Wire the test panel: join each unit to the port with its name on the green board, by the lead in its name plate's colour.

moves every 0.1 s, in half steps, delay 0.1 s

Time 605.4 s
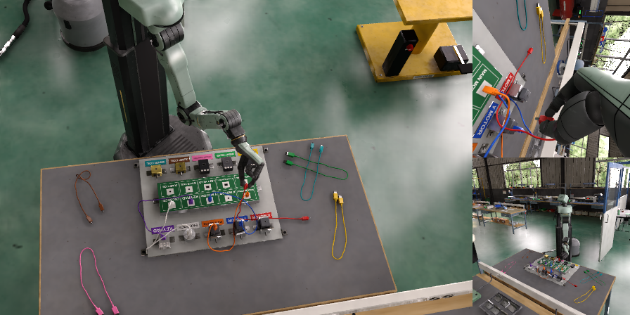C561 R544942465484559421598503482000t521542649i522569650m509554575r486551567e483962561

R442566506518468495500
R448578504518466493500
R460578500516470495500
R476560499510480496500
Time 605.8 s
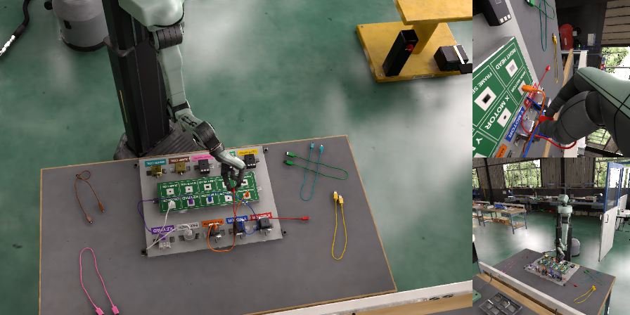C561 R532957467506569428600500508000t521542649i522569650m509554575r486551567e470965566

R490536500506490498500t501514496i501487496
R498516500t501509498i501492498
R500504500t501507498i501493498
Rm500500501
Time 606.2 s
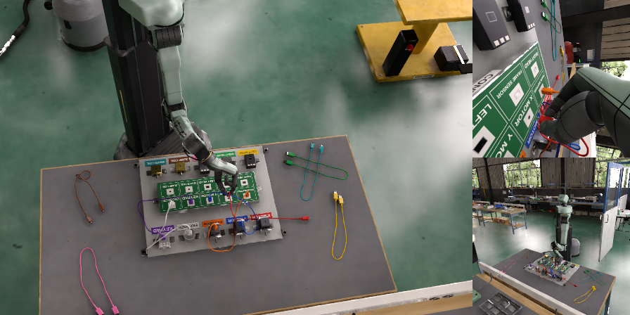C561 R529966467515572432598497518001t521542649i521570650m509554575r486551567e467965567

Rr500500501
R502504500500500502500t501508498
R506512500498500504500
R506516500
